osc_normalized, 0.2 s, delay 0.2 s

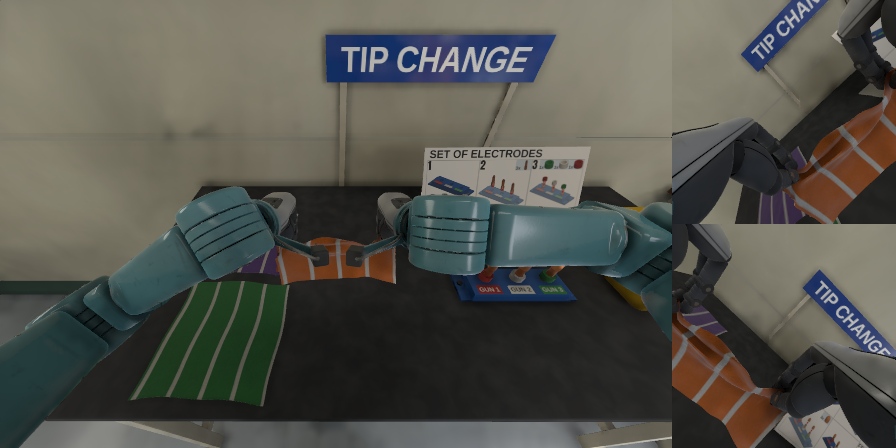R 467 -90 212, 25 0 -97, 97 0 25, 0, tips 15 39 124, 21 51 125, 4 49 124. L 467 86 212, 25 0 -97, -97 0 -25, 0, tips 16 -37 124, 22 -49 125, 4 -51 124. Base. Head 0 43. Camera 155 0 537, 73 0 -68, 0 -100 0

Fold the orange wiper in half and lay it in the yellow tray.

[-0.004, 0.000, 0.001, 0.000, 0.000, 0.000, 0.99, 0.000, 0.000, 0.000, 0.000, 0.000, 0.000, 0.000, 0.000, 0.000, 0.000, 0.000, 0.000, 0.000, -0.012, 0.001, 1.00, 0.000, 0.000, 0.000, 0.000, 0.000, 0.000, 0.000, 0.000, 0.000, 0.000, 0.000, 0.000, 0.000, 0.000]
